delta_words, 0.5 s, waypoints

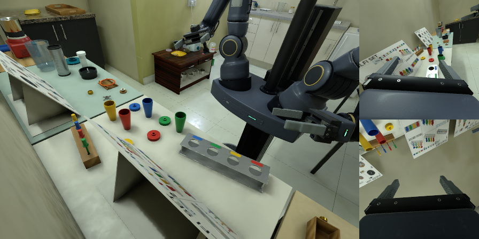R 52 216 755, -42 7 -91, 84 -36 -41, 110. L 281 266 343, -96 7 27, 28 35 89, 110. Base. Camera 1329, 3 64 77, 100 -5 0

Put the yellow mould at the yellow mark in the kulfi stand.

R left 1 L left 1 B507460595
